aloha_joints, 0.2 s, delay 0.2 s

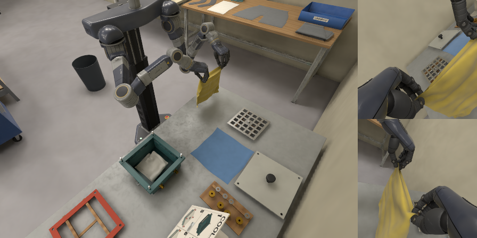R joints 25 76 -74 105 63 -64 22, 459 59 253, 10 15 -98, 56 81 18, 0, tips 17 47 123, 21 62 125, 3 50 126, -12 50 121, -28 52 110. L joints 15 24 10 127 25 -104 -20, 454 256 234, 25 -5 -97, -95 20 -26, 0, tips 18 -43 122, 21 -58 126, 4 -55 125, -12 -51 122, -28 -53 109. Torso joints 647. Base. Camera 976 -631 916, -47 44 -76, 73 68 -5
[0.262, 0.421, 0.167, 2.209, 0.443, -1.817, -0.356, 0.00, 0.018, -0.043, 0.122, 0.021, -0.058, 0.126, 0.004, -0.055, 0.125, -0.012, -0.051, 0.122, -0.028, -0.053, 0.109, 0.445, 1.329, -1.298, 1.832, 1.107, -1.114, 0.377, 0.00, 0.017, 0.047, 0.123, 0.021, 0.062, 0.125, 0.003, 0.050, 0.126, -0.012, 0.050, 0.121, -0.028, 0.052, 0.110, 0.647, 0.000, 0.000, 0.000]

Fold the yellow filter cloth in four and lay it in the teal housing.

[0.282, 0.335, 0.192, 2.265, 0.480, -1.800, -0.387, 0.00, 0.017, -0.057, 0.116, 0.020, -0.046, 0.121, 0.004, -0.050, 0.122, -0.012, -0.052, 0.122, -0.028, -0.053, 0.109, 0.481, 1.282, -1.335, 1.920, 1.043, -1.122, 0.426, 0.00, 0.017, 0.065, 0.115, 0.020, 0.051, 0.122, 0.004, 0.043, 0.122, -0.012, 0.050, 0.121, -0.028, 0.053, 0.110, 0.647, 0.000, 0.000, 0.000]
